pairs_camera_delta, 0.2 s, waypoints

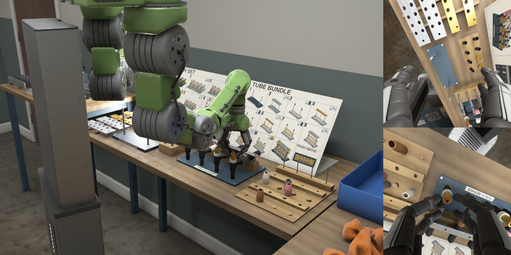R 153 88 1381, 0 94 35, -94 -12 33, 23, tips 18 -19 147, 18 20 147, -18 19 147, -18 -19 146. L -255 -158 1717, 0 93 36, 92 -14 37, 126, tips 18 74 147, 18 -74 147, -18 -74 147, -18 74 147. Base. Camera 1529, 0 -93 -35

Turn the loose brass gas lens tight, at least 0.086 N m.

R: position x=-9 y=+0 z=+1 rotation rx=-0.1 ry=-29.0 rz=-10.9 grip=+1 thumb thumb_x=+0 thumb_y=+0 thumb_z=+0 index index_x=+0 index_y=+0 index_z=+0 middle middle_x=+0 middle_y=+0 middle_z=+0 ring ring_x=+0 ring_y=+0 ring_z=+0 | L: position x=+0 y=+0 z=+0 | base forward=+0 left=+0 turn_left=+0.0
